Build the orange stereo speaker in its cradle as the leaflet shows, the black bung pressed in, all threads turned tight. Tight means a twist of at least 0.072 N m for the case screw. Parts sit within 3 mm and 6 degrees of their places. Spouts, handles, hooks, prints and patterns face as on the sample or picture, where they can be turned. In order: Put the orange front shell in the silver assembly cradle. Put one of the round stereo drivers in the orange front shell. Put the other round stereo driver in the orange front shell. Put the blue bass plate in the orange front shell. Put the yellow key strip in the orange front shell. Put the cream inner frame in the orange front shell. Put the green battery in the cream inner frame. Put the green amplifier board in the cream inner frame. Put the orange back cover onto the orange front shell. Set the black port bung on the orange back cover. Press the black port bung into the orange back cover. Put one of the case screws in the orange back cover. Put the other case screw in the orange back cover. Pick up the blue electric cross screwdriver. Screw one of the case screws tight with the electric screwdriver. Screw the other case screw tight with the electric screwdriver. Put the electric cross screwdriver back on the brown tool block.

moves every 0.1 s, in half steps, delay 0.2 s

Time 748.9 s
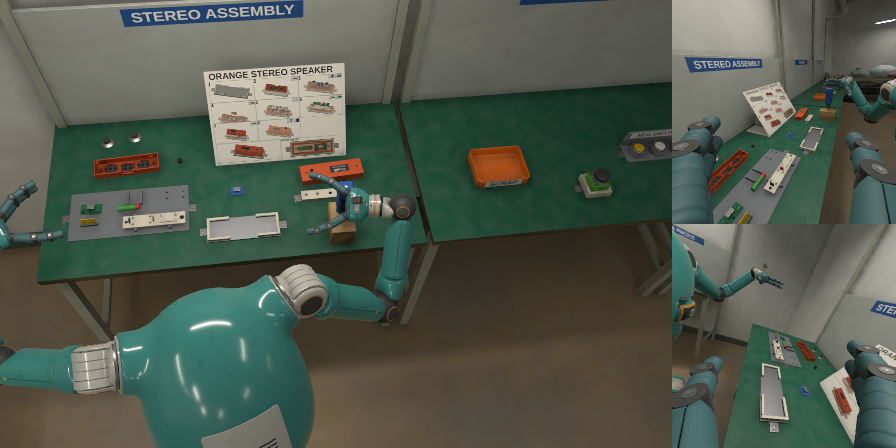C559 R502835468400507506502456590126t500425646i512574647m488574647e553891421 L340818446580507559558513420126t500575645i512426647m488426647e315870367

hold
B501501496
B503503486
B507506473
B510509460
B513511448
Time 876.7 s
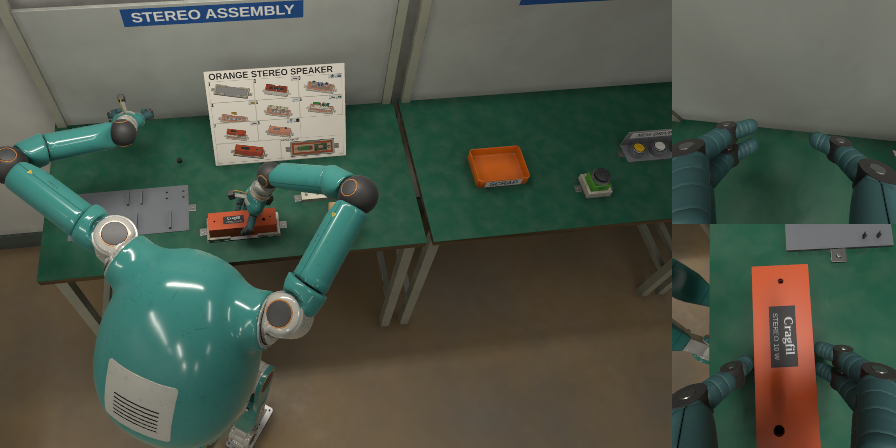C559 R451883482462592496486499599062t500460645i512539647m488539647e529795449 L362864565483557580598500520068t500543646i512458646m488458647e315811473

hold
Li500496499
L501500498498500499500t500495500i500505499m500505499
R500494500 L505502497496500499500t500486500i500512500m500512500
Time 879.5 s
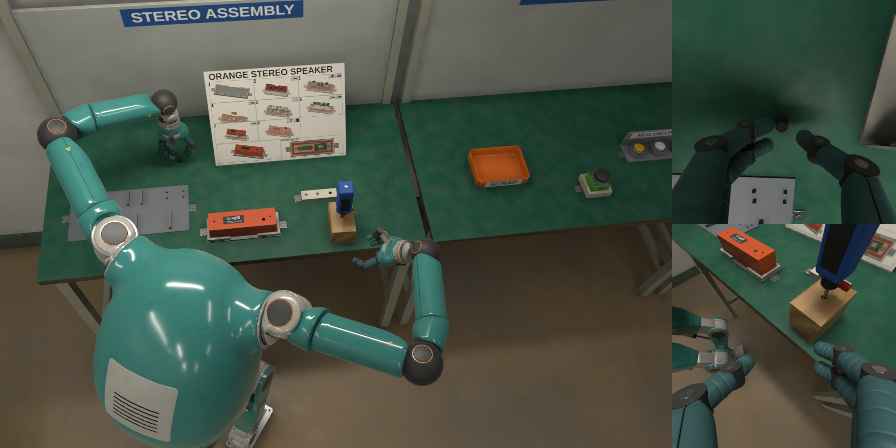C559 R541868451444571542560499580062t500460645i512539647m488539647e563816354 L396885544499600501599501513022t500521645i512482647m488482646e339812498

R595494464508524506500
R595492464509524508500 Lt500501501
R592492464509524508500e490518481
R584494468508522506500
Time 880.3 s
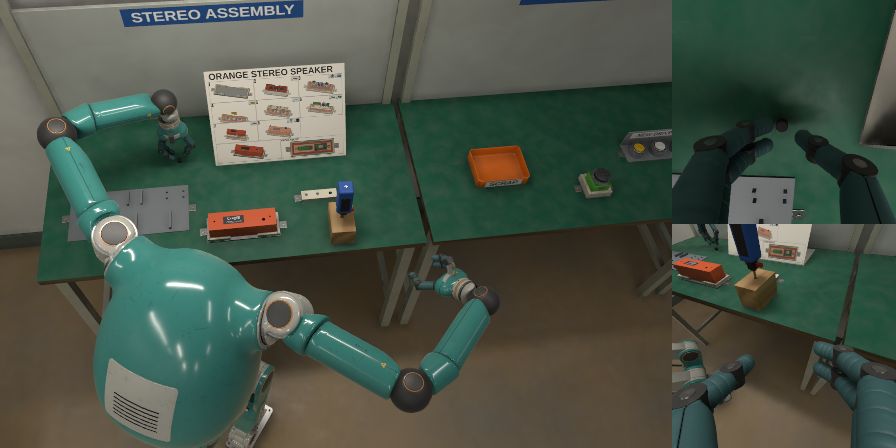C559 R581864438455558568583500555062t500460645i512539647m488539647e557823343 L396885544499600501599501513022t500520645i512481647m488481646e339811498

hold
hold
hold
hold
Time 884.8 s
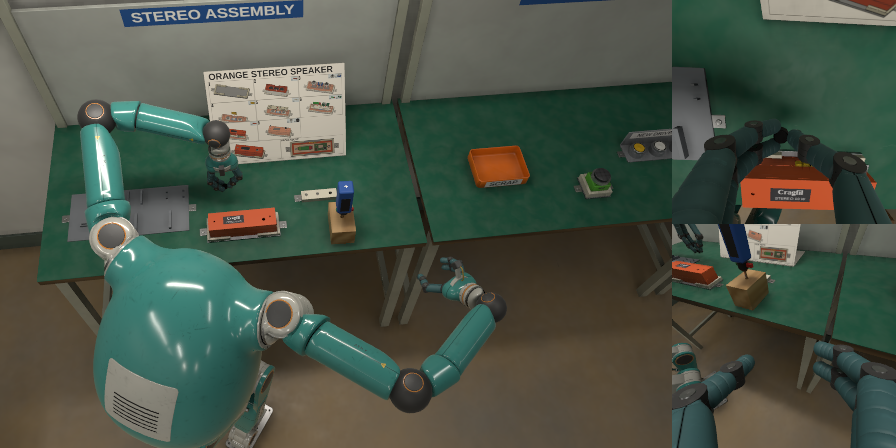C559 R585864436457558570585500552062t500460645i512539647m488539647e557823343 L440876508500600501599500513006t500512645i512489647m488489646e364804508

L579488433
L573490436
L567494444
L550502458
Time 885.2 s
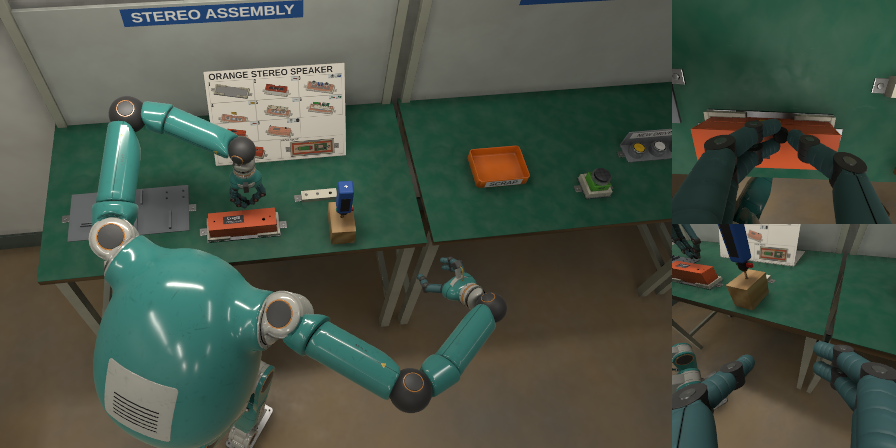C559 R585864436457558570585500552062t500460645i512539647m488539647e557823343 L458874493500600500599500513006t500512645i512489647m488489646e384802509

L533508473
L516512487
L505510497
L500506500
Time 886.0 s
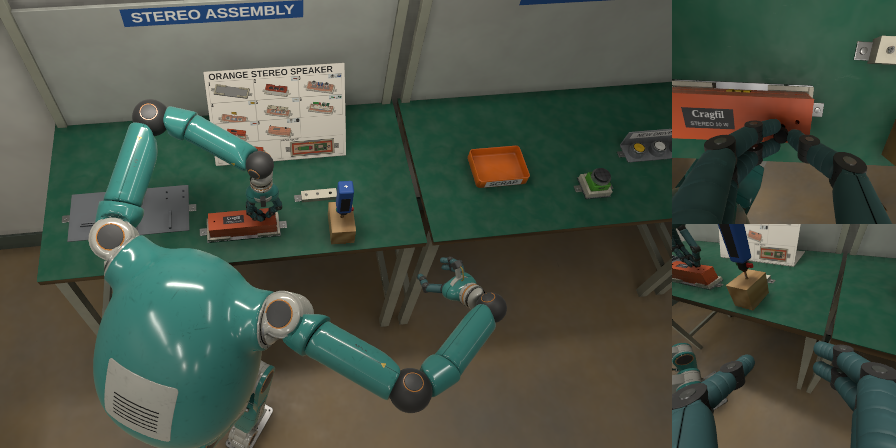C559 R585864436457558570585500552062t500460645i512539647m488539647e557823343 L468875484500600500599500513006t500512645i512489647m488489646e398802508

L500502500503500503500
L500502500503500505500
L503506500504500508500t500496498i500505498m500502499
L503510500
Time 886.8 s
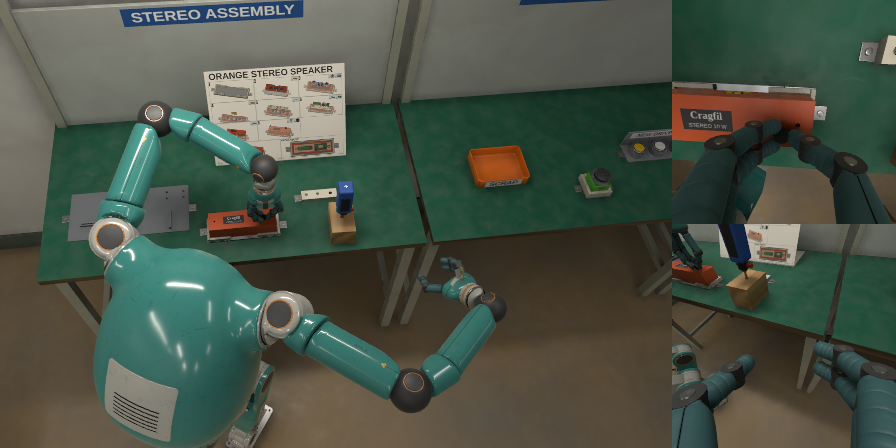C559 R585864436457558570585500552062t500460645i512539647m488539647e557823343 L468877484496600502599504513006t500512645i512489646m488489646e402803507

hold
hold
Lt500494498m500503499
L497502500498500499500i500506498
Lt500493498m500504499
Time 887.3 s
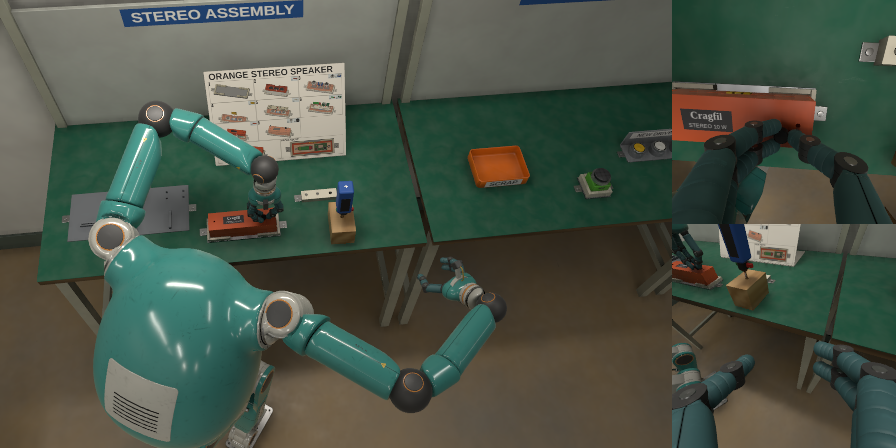C559 R585864436457558570585500552062t500460645i512539647m488539647e557823343 L468877484495600503599504513006t500512645i512489646m488489646e402802507

L499502502497500500500
hold
L500504500
hold
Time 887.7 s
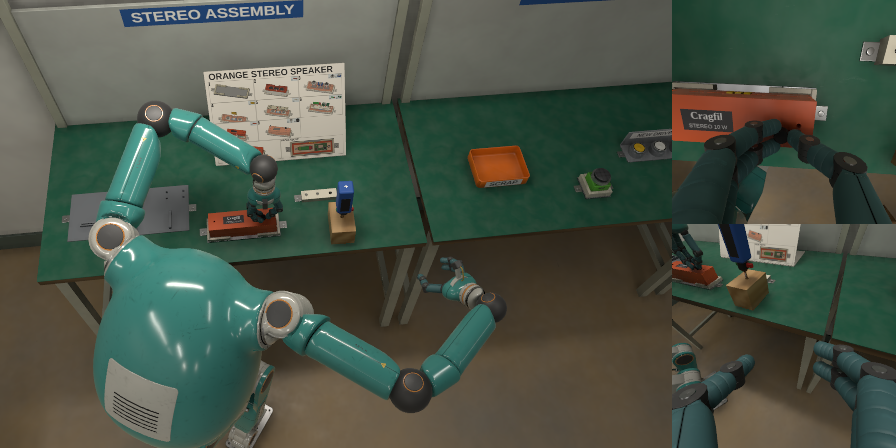C559 R585864436457558570585500552062t500460645i512539647m488539647e557823343 L468878484496600502599504513006t500512645i512489647m488489646e401803507

hold
Lt500495498i500505498m500503499
Lt500498500i500502500m500501500
Lt500501500i500499500m500499500
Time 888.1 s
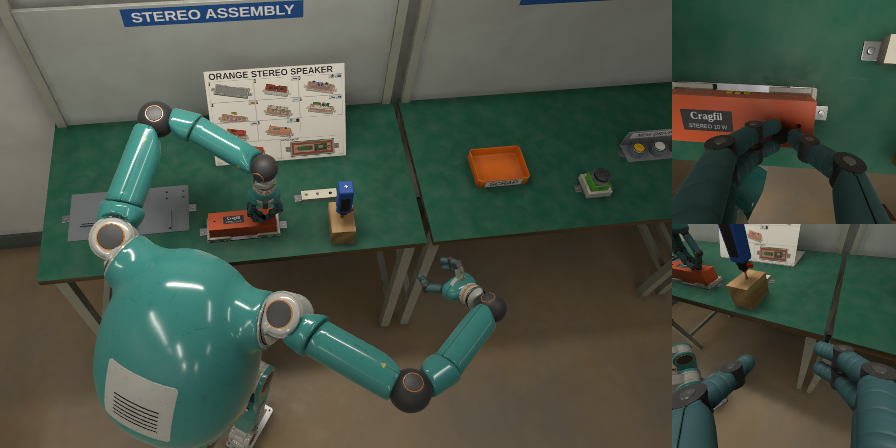C559 R585864436457558570585500552062t500460645i512539647m488539647e557823343 L468878484495600501599504513006t500511645i512489647m488489646e401803507

Lt500502500i500498500m500498500
Lt500503500i500496500m500496500
Lt500504500i500495500m500495500
L500500500t500508500i500491500m500491500
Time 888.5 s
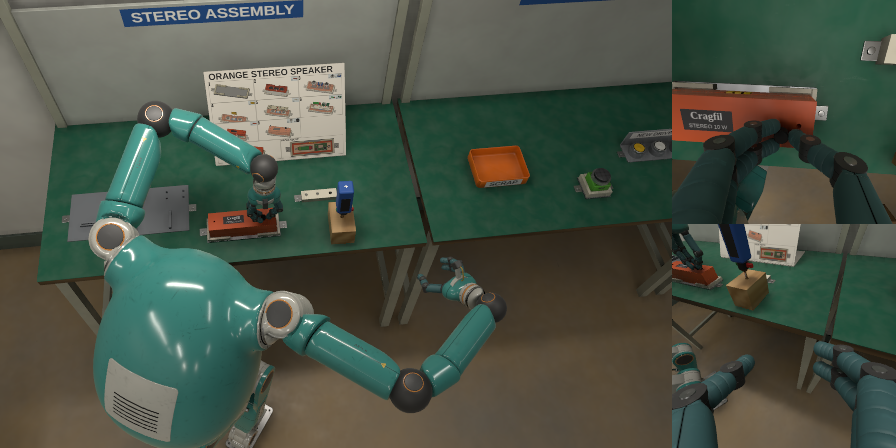C559 R585864436457558570585500552062t500460645i512539647m488539647e557823343 L468878484495600501599504513008t500513646i512488647m488488646e401803507

Lt500508500i500494500m500494500
Lt500508500
hold
Lt500501500
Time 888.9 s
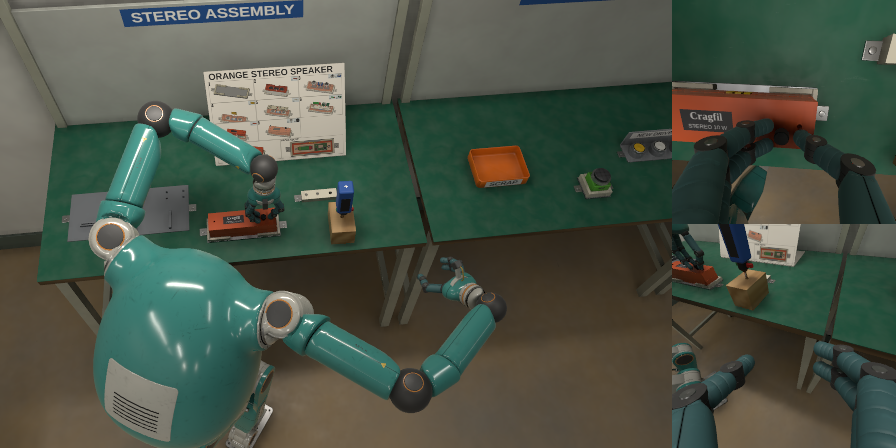C559 R585864436457558570585500552062t500460645i512539647m488539647e557823343 L468878484495600501599504513023t500520646i512480647m488480646e401803507

Lt500499500
Lt500498500
L500494500
L500488500
L500480500
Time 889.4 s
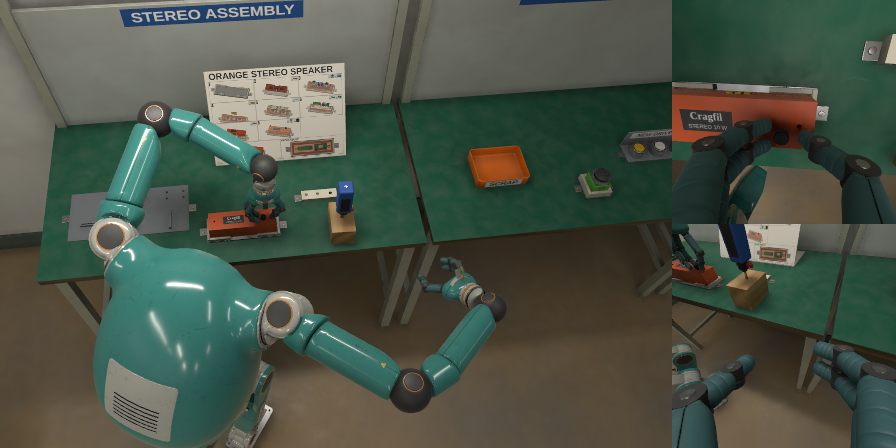C559 R585864436457558570585500552062t500460645i512539647m488539647e557823343 L468878484495600501599504513026t500523645i512479647m488479647e401803507

L500476500e497484495
L500478500e497484495
L500484500e498488496
hold
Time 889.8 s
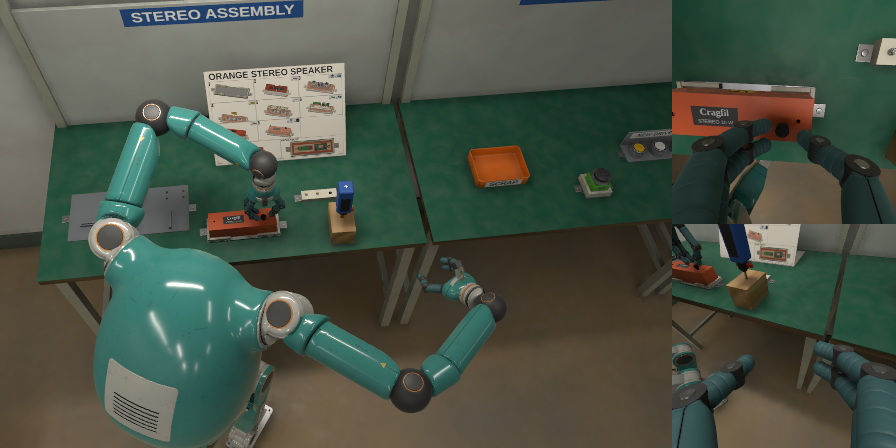C559 R585864436457558570585499552062t500460645i512539647m488539647e557823343 L468873484495600501599504513026t500522645i512479647m488479647e401801507

hold
hold
L500500500
Lt500497500i500503500m500503500
L500500503503500500500t500493498i500506499m500505499
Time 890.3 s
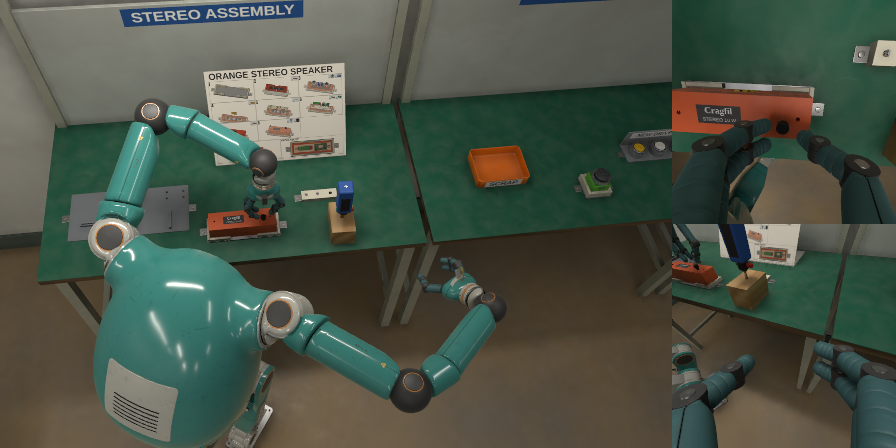C559 R585864436457558570585500552062t500460645i512539647m488539647e557823343 L468872484495600501599504513026t500522645i512479647m488479647e401799506

L499498504510500500500t500498500i500502500m500502500
L498498509517500501500t500491497i500507498m500507498
L499498514524500502500t500501501i500499500m500499500
L496498517530502504500
L498498519535502505500m500497501
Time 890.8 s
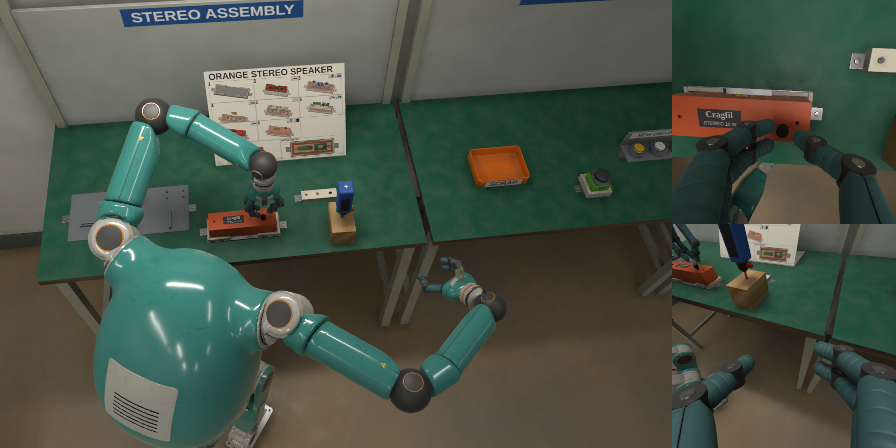C559 R585864436457558570585500552062t500460645i512539647m488539647e557823343 L468872486495600508599504514016t500517644i512484646m488483646e402798505

L496498520537500505500
L496498520537500505500t500501500
L496498520536500504500
L496500520536502504500
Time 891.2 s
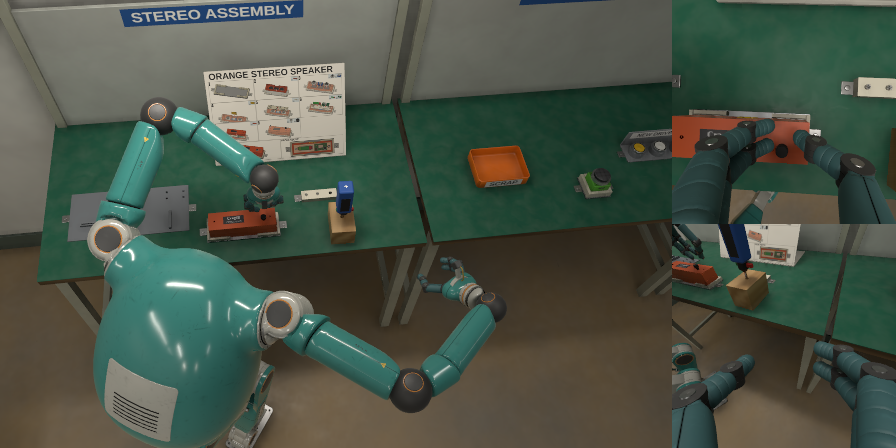C559 R585864436457558570585500552062t500460645i512539647m488539647e557823343 L467871490492594533599504514019t500518645i512482646m488482646e407793501

L498500522537502505500
L498498522539500503500
L495498522537500502500e540490471
L495500522536502504500e541494469
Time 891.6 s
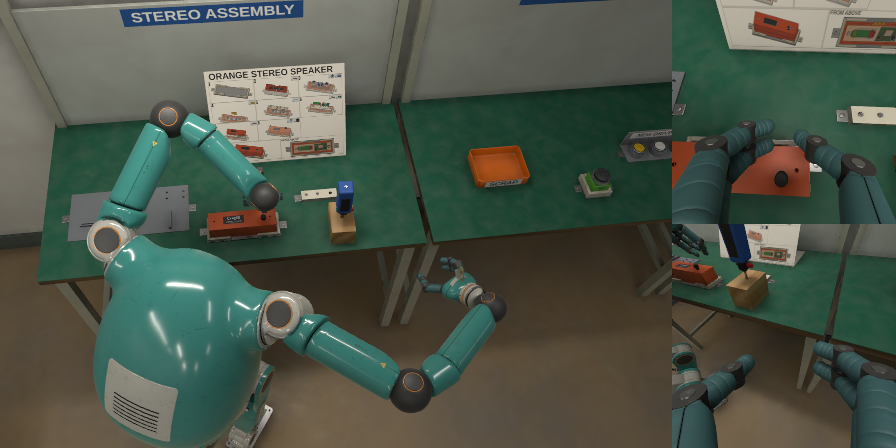C559 R585864436457558570585500552062t500460645i512539647m488539647e557823343 L466870496489581558599503514020t500519645i512482646m488482646e415790496

L495500522537502505500
L498500522537500505500
L498498522536500504500
L497500523536500504500
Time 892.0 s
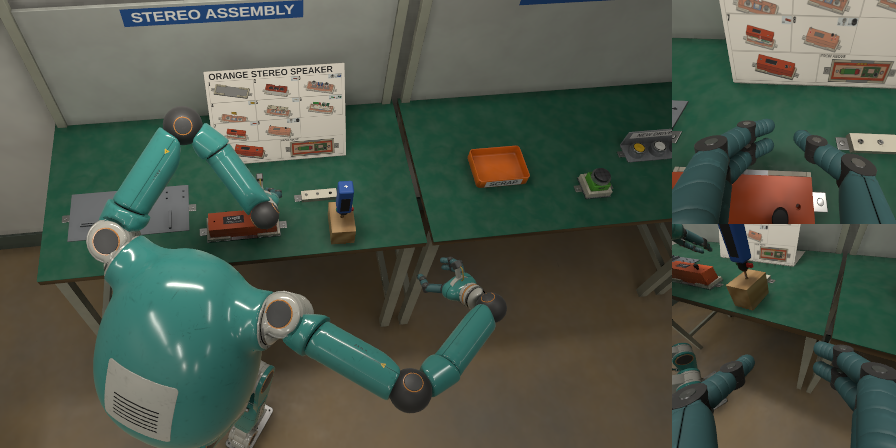C559 R585864436457558570585499552062t500460645i512539647m488539647e557823343 L465870501488561578599502514020t500519645i512482646m488482646e424789490

L497500523536500504500
L497502523536502504500
L495502522536502504500
L495502522536500504500e545522464
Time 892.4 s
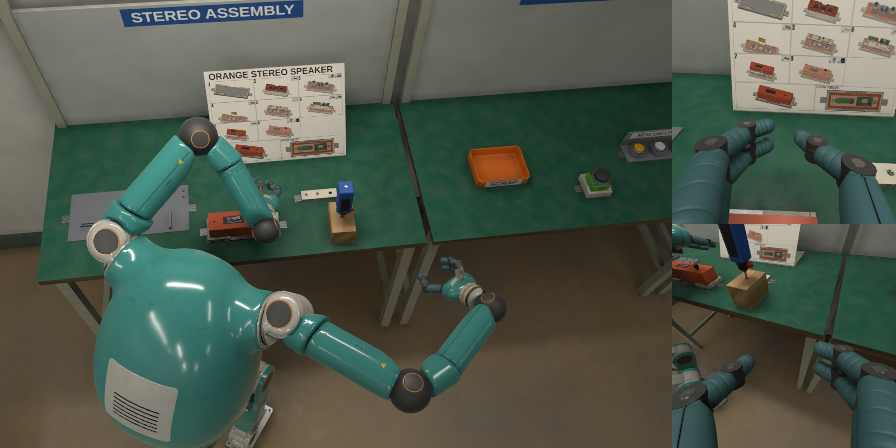C559 R585864436457558570585499552062t500460645i512539647m488539647e557823343 L464869506486537592599501514020t500519645i512482646m488482646e433792485

L498504519529500503500e544516456
L500506513522500502500e533520470
L498508509512500502500e516520490
L498508506506500499500e508512496
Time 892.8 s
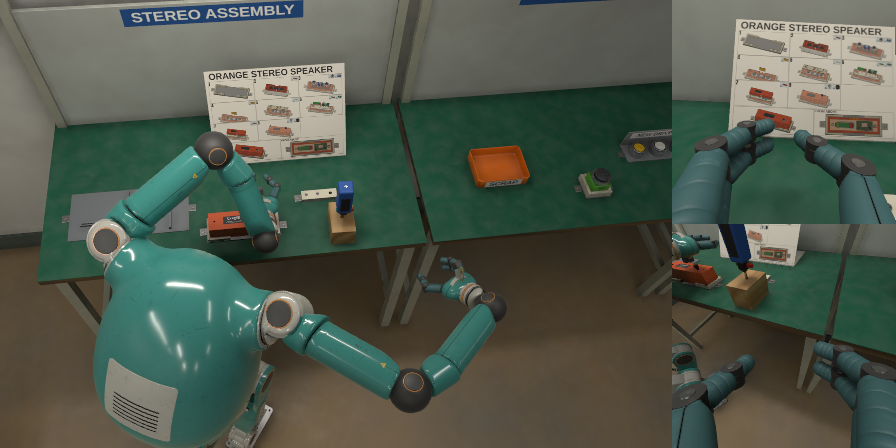C559 R585864436457558570585500552062t500460645i512539647m488539647e557823343 L464869511486513598599500514020t500519645i512482646m488482646e442797478

hold
hold
hold
hold
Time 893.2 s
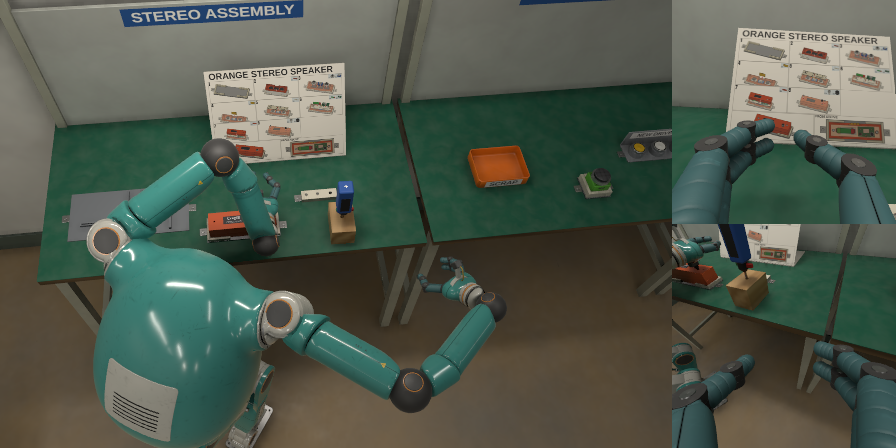C559 R585864436457558570585500552062t500460645i512539647m488539647e557823343 L463870512486506599599500514020t500519645i512482646m488482646e445800476

L500506500
L500512500
L500516500
L500518500
L501516498
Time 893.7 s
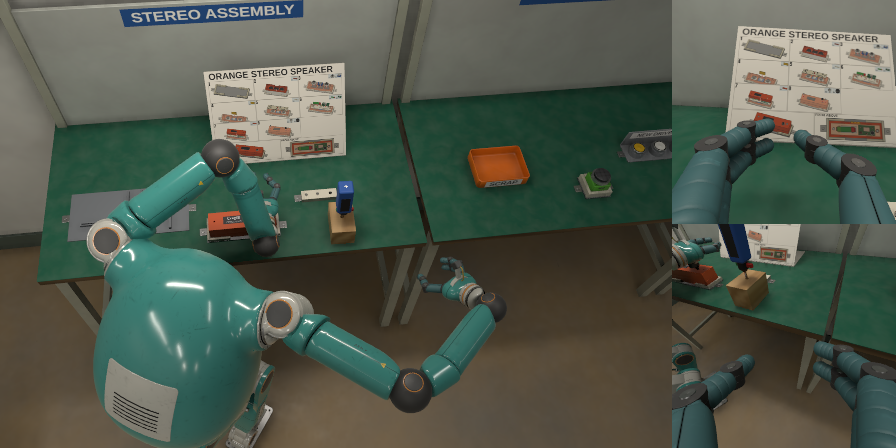C559 R585864436457558570585500552062t500460645i512539647m488539647e557823343 L463871512486506599599500514020t500519645i512482646m488482646e445801477

L501514498
L500512500
L499514502
L497518500
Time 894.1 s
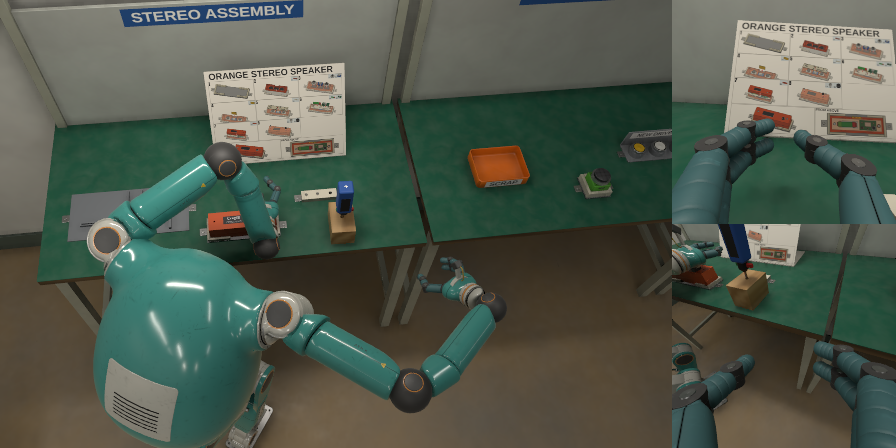C559 R585864436457558570585499552062t500460645i512539647m488539647e557823343 L464874512486507599599500514020t500519645i512482646m488482646e446804477

L498522499503500503500
L498526499e516528490
L500500500500500500500
L500494500
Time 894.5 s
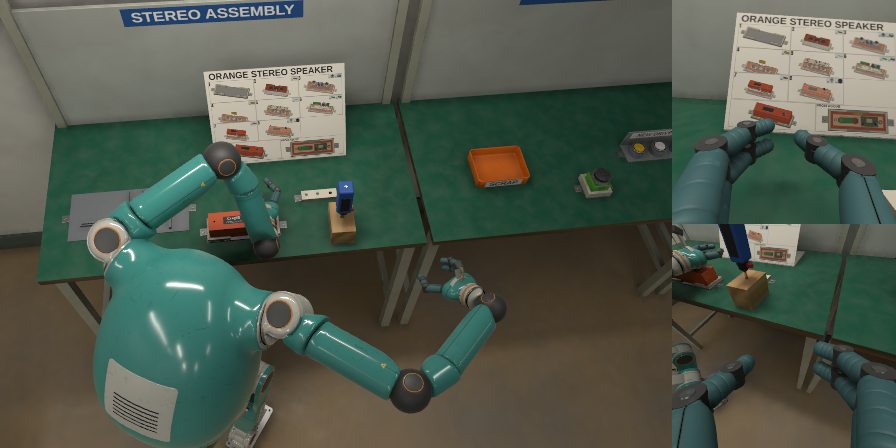C559 R585864436457558570585499552062t500460645i512539647m488539647e557823343 L464876512486510599599500514020t500519645i512482646m488482646e446804478

hold
hold
hold
L500494500504500501500
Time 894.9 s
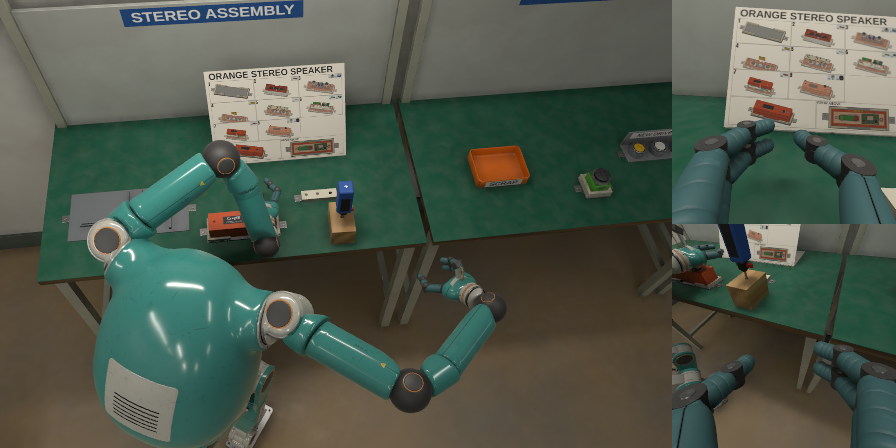C559 R585864436457558570585499553062t500460645i512539647m488539647e557823343 L464876512486511598599500514020t500519645i512482646m488482646e446803477

L500488497506502502500
L502480488
L503474477496500499500
L504474457484500497500
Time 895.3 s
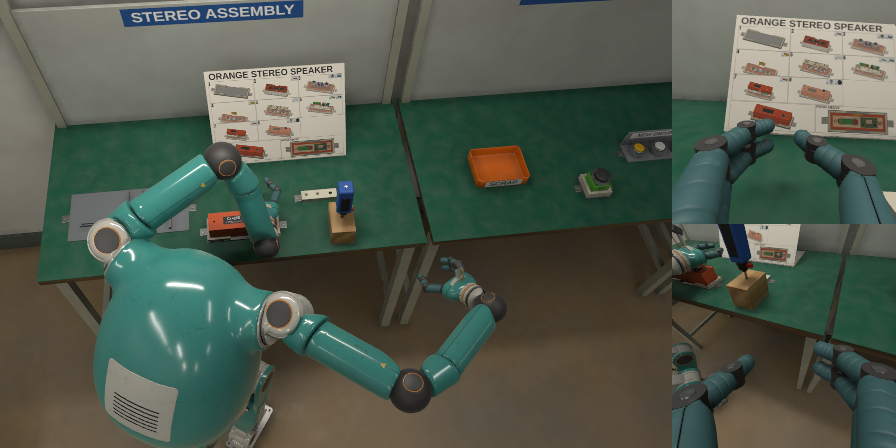C559 R585864436457558570585500552062t500460645i512539647m488539647e557823343 L464875512487508599599500513020t500519645i512482646m488482646e446803477

L506482440474500497500
L508490434470500496500
L508494437470500496500
L507498451477500499500
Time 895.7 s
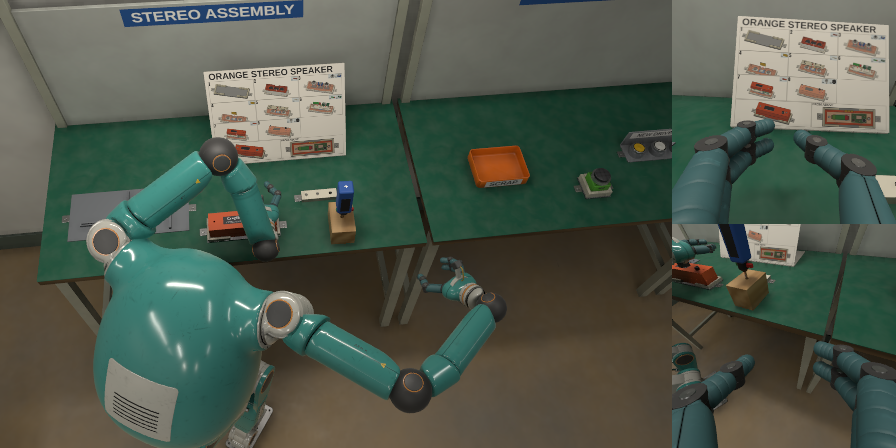C559 R585864436457558570585500552062t500460645i512539647m488539647e557823343 L465870503487519597599500513020t500519645i512482646m488482646e444796475

L503500468486500499500
L501500486
hold
L500500500
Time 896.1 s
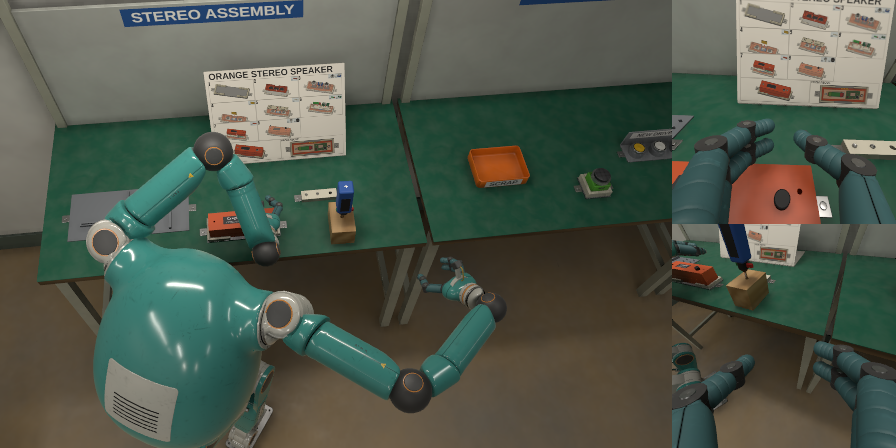C559 R585864436457558570585500552062t500460645i512539647m488539647e557823343 L466870492488535593599500513020t500519645i512482646m488482646e442793476

hold
L501500498
L506502492
L511502483499500502500
L518504476
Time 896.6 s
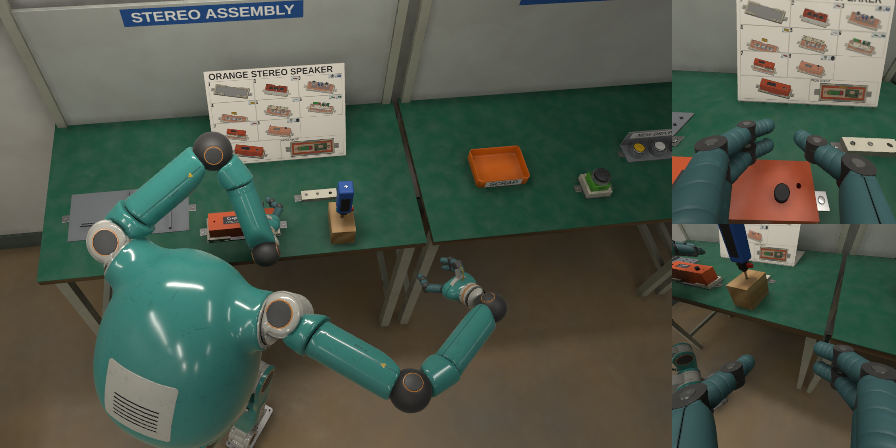C559 R585864436457558570585499553062t500460645i512539647m488539647e557823343 L467870491488536593599500513020t500519645i512482646m488482646e442792475

L523504469
L520508472
L515512479e518504476
L507518488498500499500e514498473
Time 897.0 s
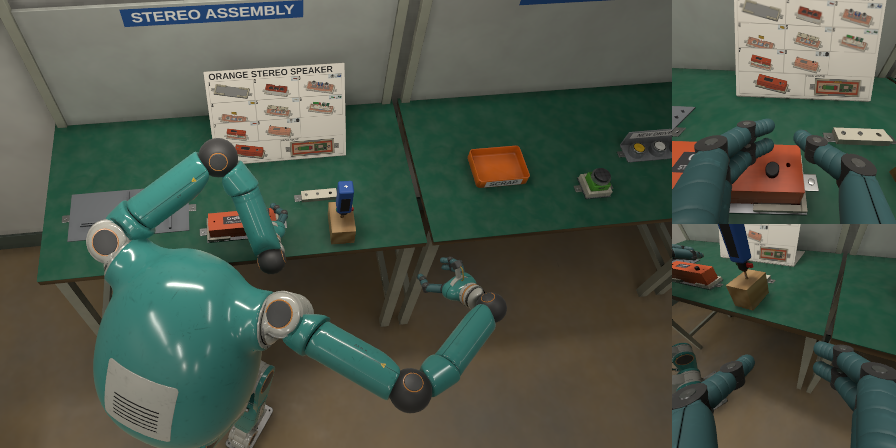C559 R585864436457558570585500552062t500460645i512539647m488539647e557823343 L471871486488536592599500513020t500519645i512482646m488482646e445794472

L504520495e512502479
L500522497e510512490
L500522497e511516493
L501530493
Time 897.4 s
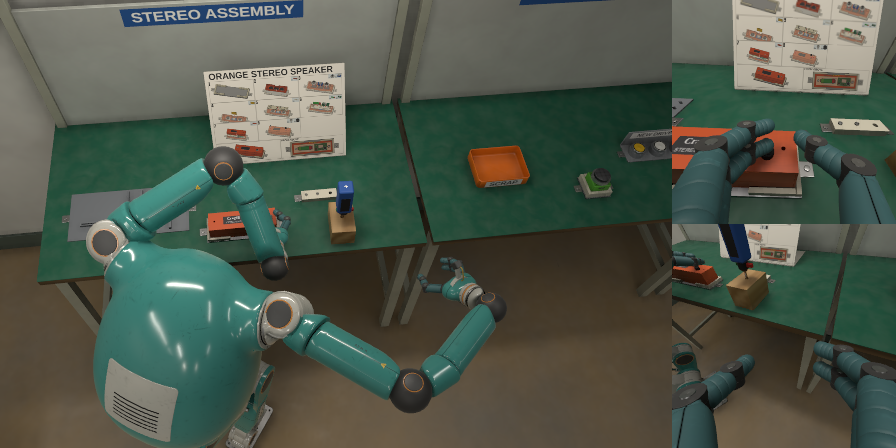C559 R585864436457558570585500552062t500460645i512539647m488539647e557823343 L472874484488536592599500513020t500519645i512482646m488482646e449795467

L500538490
L502500501500500500500t500501500m500499501
L502502501500500500500
hold
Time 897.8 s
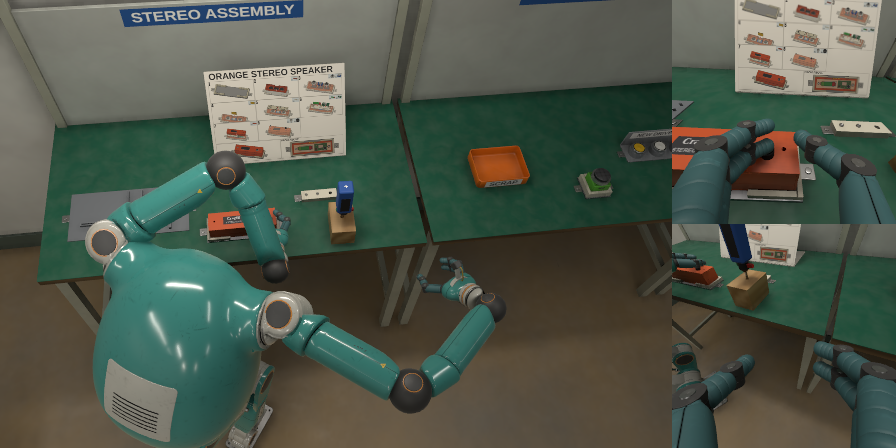C559 R584864436457558570585499552062t500460645i512539647m488539647e557823343 L472875484487533594599501513020t500519645i512482646m488482646e450797466

L500502500
hold
Lt500499500m500501500
L500500500
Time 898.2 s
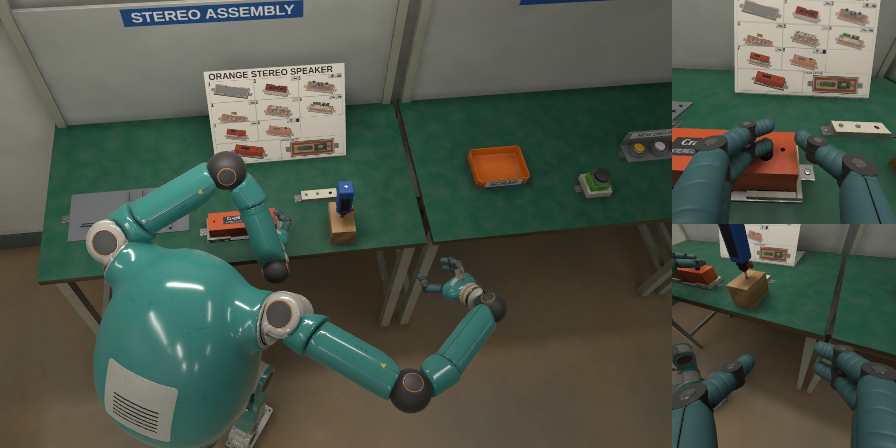C559 R585864436457558570585499552062t500460645i512539647m488539647e557823343 L472875484487532594599501513021t500520645i512482646m488481647e451797465

L500494500t500501500i500498500m500499500
L500488500t500510500i500490500m500490499
L500482500t500511500i500489500m500488499
L500482500m500491500
L500486500
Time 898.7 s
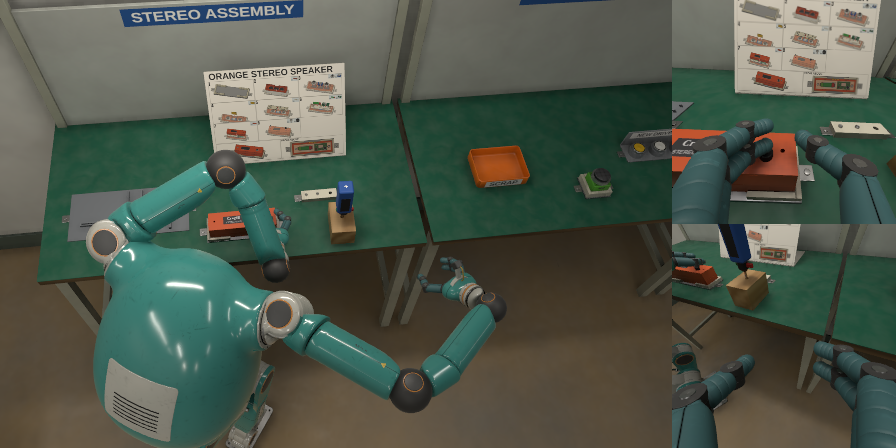C559 R585864436457558570585500552062t500460645i512539647m488539647e557823343 L472874484487533594599500513025t500522645i512479646m488479647e450796465

L500492500m500499500
hold
hold
hold
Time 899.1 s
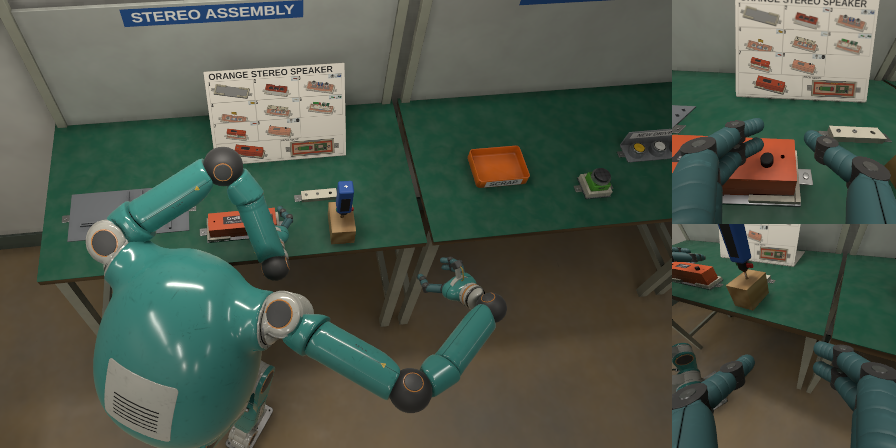C559 R585864436457558570585500552062t500460645i512539647m488539647e557823343 L472871484487533594599500513042t500530645i512471646m488471646e449794466

L502498501
L502496501
L500494500
hold
hold
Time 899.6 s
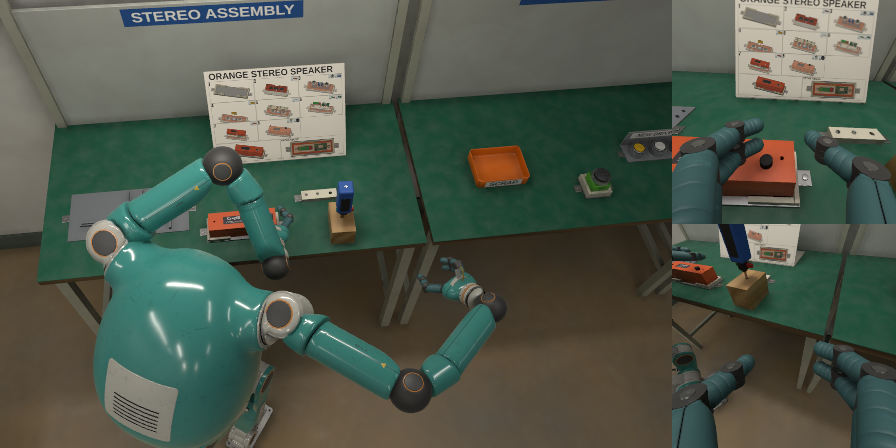C559 R585864436457558570585500552062t500460645i512539647m488539647e557823343 L473870484487533594599500514042t500530645i512471646m488471646e448794466

hold
Lt500502501i500498501m500498501
Lt500513503i500487503m500487503
L500500500t500528504i500474503m500474503
Lt500537500i500462500m500462500
Lt500529498i500471498m500471498
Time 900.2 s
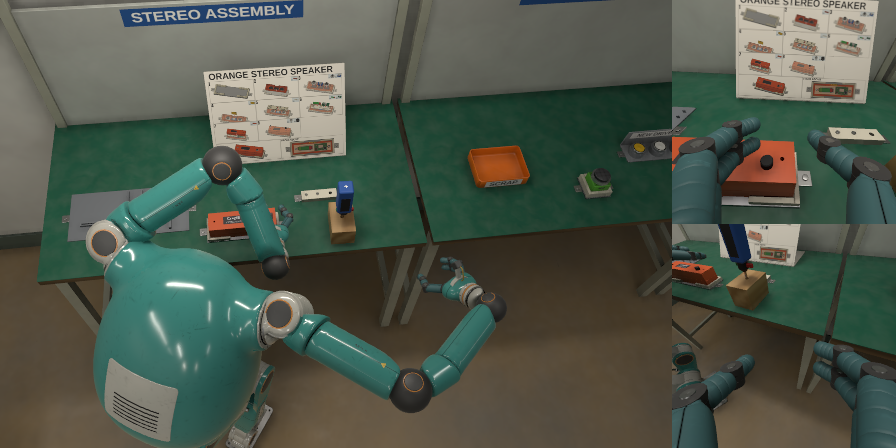C559 R585864436457558570585500552062t500460645i512539647m488539647e557823343 L472870484487533594599500513058t500538648i512463649m488463649e448793466

Lt500519496i500480497m500480497
Lt500509497i500491497
hold
Li500499499
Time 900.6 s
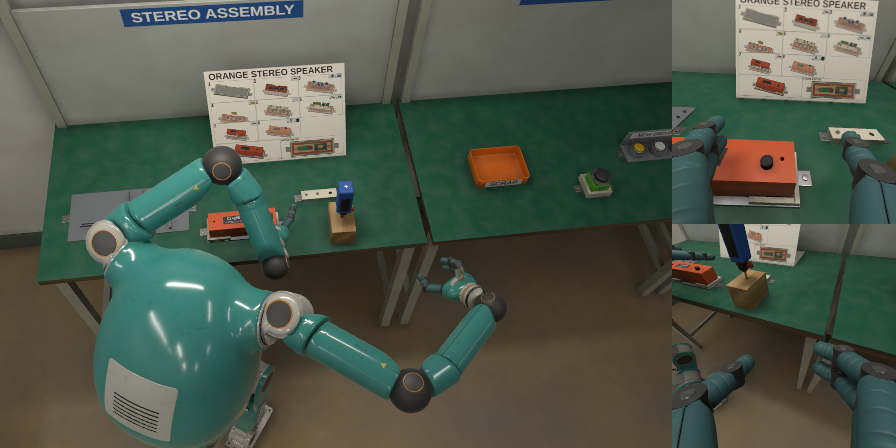C559 R585864436457558570585500552062t500460645i512539647m488539647e557823343 L472870484487533594599500513126t500573647i512428648m488428648e448793466

L502500501497500500500t500492500i500508500m500509500
L503502505494502501500t500487500i500512500m500513500
L507504511489504501500t500488500i500512500m500510499
L513506516482508500500t500492500i500511500m500509499
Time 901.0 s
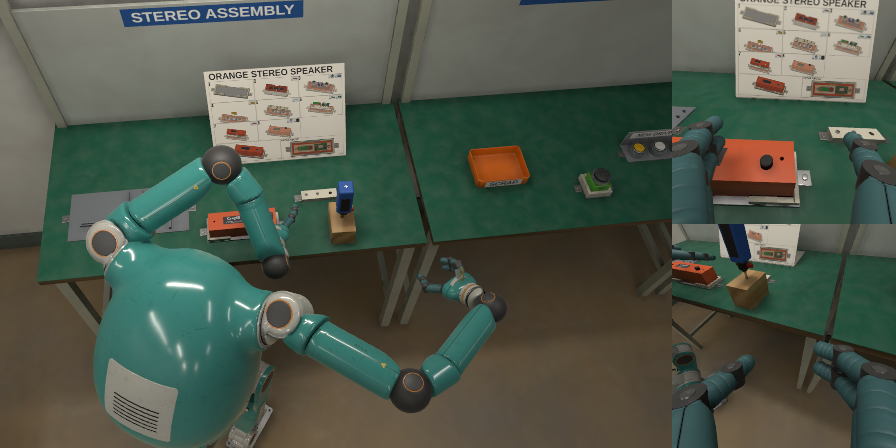C559 R585864436457558570585500552062t500460645i512539647m488539647e557823343 L473870484487534593599501513122t500570646i512431647m488431648e448793466

L519508521473510501500t500494500i500511500m500510500
L521510525467512502500t500495500i500511500m500511500
L522512526466512503500t500494500i500511500m500511500
L524512528466512503500t500493500i500511496m500511498
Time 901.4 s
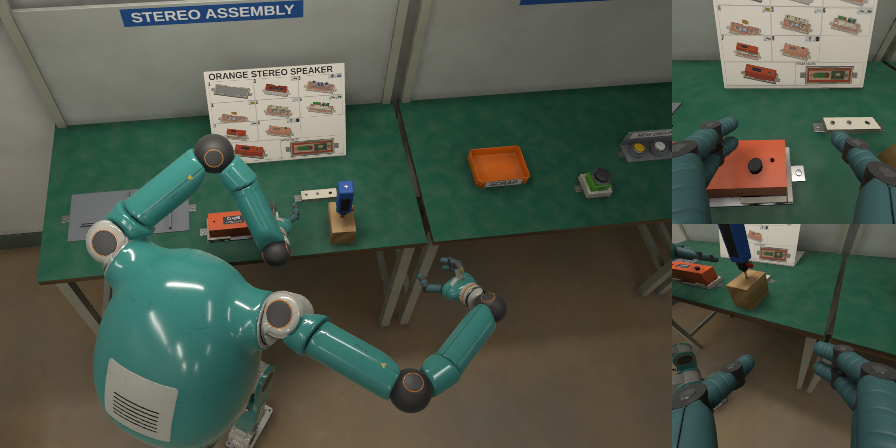C559 R585864436457558570585500552062t500460645i512539647m488539647e557823343 L476872488492549587600503507096t500558646i512446647m488445647e443791472

L524510528466512503500t500492499i500511491m500511493
L523508529465512505500t500492500i500513485m500512488
L523506529465512505500t500492497i500512488m500512486
L526504529466512506500t500491493i500511492m500511490
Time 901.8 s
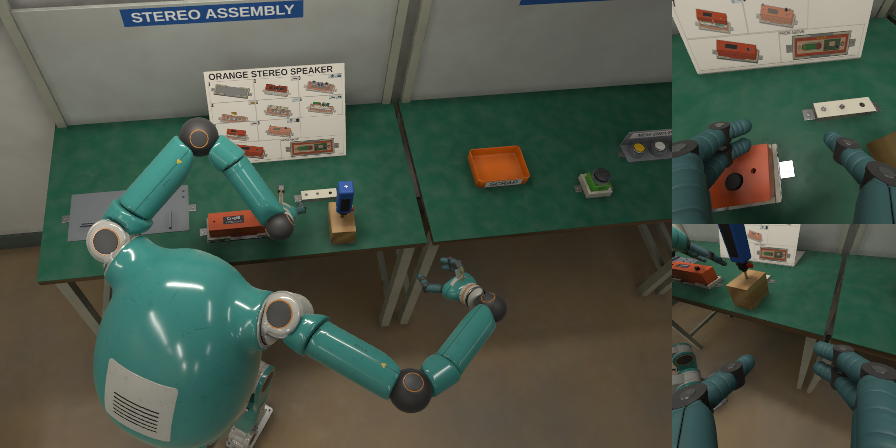C559 R585864436457558570585500552062t500460645i512539647m488539647e557823343 L481874494498569572600506497072t500550646i512461641m488460642e433790484

L526502529466512506500t500491490i500510497m500510495
L526502529466514506500t500487487i500512500m500509499
L524502530466514506500t500489490i500512500m500512500
L524504530467512509500t500492494i500507500m500512500e489526520
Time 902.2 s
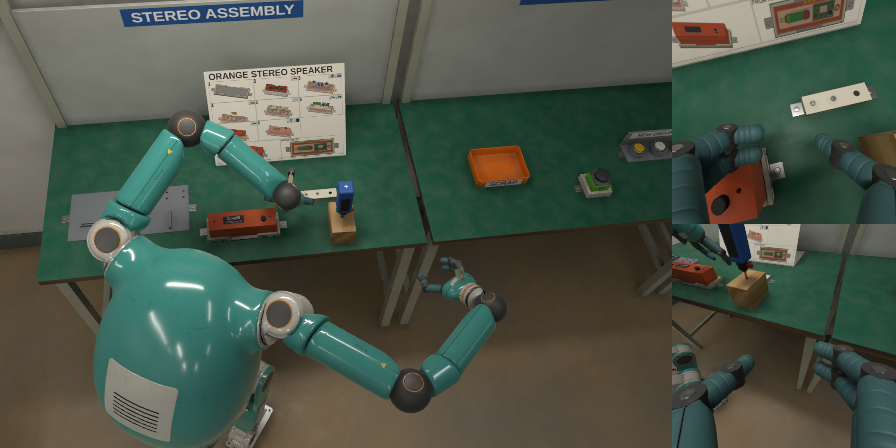C559 R585864436457558570585500552062t500460645i512539647m488539647e557823343 L486876500500585552599509486046t500538637i512475630m488474631e424793493

L526508529468512510500t500495498i500505500m500505500
L528514529468514510500t500495500i500503500m500505500
L526524529468514510500t500493500
L524530528471512510500t500493500
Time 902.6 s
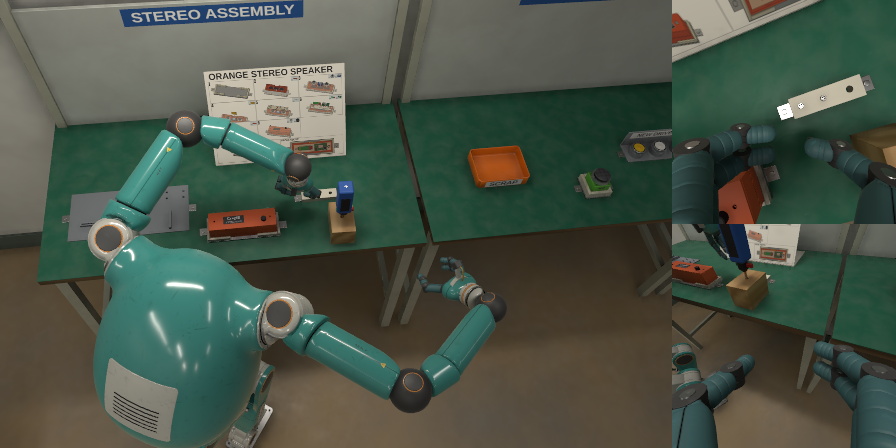C559 R585864436457558570585499552062t500460645i512539647m488539647e557823343 L492877506497596529596511475025t500527629i512485631m488484631e421800498

L519532524477510509500t500494500i500501500
L516532518481508508500t500494500
L511526512488506505500t500495500
L503518505t500499499i500501499m500501499
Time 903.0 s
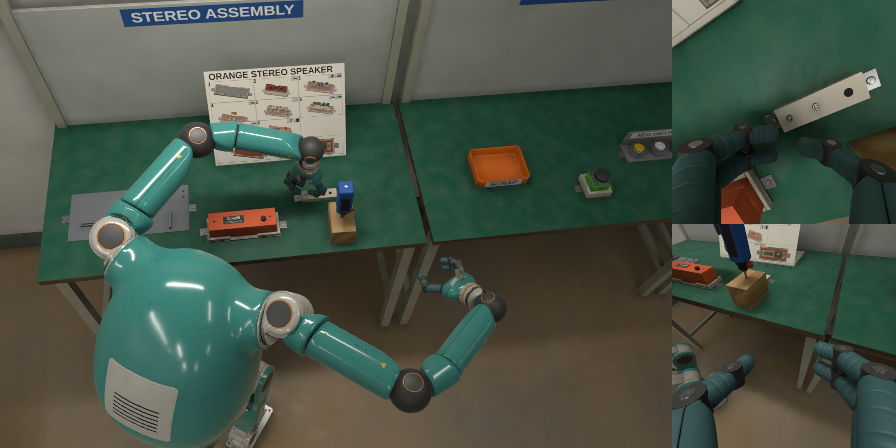C559 R585864436457558570585500552062t500460645i512539647m488539647e557823343 L496884511491599509593511464015t500519630i512487631m488487631e427812499

L502510501t500498498i500503498m500503498
Lt500499499i500501499m500501499
Lt500496499i500503499m500502499
Lt500494498i500504499m500504499
